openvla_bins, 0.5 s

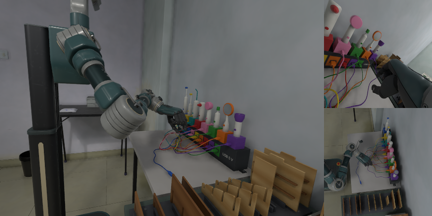R 87 98 719, 36 93 1, 85 -32 -42, 13, tips 15 27 125, 15 67 125, 6 43 74, -10 41 65, -22 39 59. Base. Camera 355, 6 -98 -17

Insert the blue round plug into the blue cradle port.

109 144 79 78 77 143 33 128 128 128 128 128 128 128 128 128 128 128 128 128 128 128 128 128 128
